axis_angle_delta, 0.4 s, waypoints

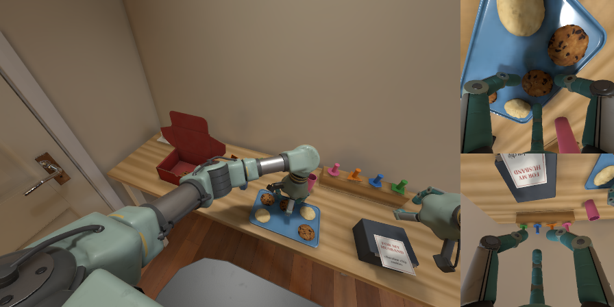R 504 -301 221, 64 -5 -77, 46 83 32, 36, tips 0 -26 146, 22 13 147, -23 13 147. L 548 -21 25, -1 0 -100, 44 90 0, 61, tips 0 39 140, 33 -19 140, -33 -19 140. Base. Head 23 41. Camera 104 30 625, 69 30 -66, 39 -92 0

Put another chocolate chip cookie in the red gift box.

right position: 0.0 0.0 0.0; gripper: 3.6; index: 0.0 0.1 0.0; middle: 0.0 0.1 0.0
left position: -0.1 0.0 -2.1; rotation: 0.30 -0.88 -0.37 0.2; gripper: 6.1; thumb: 0.0 -0.1 0.0; index: 0.0 0.0 0.0; middle: 0.0 0.1 0.0
base: 0.0 0.0 0.0
